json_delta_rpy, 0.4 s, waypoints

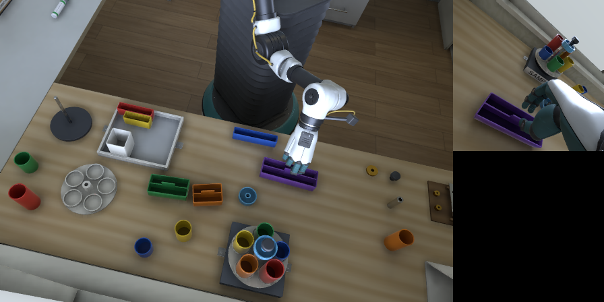R 592 -371 855, 0 0 -100, 64 -77 0, 17, tips 15 31 124, 23 63 125, 6 63 125, -10 40 66, -21 39 60. Base. Camera 794 -848 1737, -35 32 -88, 55 83 8

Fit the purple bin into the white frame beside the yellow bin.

{"arm": {"position": {"x": -0.6, "y": -0.8, "z": -29.6}, "rotation": {"roll": -0.1, "pitch": -0.1, "yaw": 0.1}, "thumb": {"thumb_x": 0.1, "thumb_y": -0.1, "thumb_z": 0.0}, "index": {"index_x": 0.0, "index_y": 0.1, "index_z": 0.0}, "middle": {"middle_x": 0.0, "middle_y": 0.1, "middle_z": 0.0}, "ring": {"ring_x": -0.1, "ring_y": 0.2, "ring_z": -0.4}, "little": {"little_x": 0.3, "little_y": -0.1, "little_z": 0.0}}, "base": {"forward": 0.0, "left": 0.1, "turn_left": 0.0}}
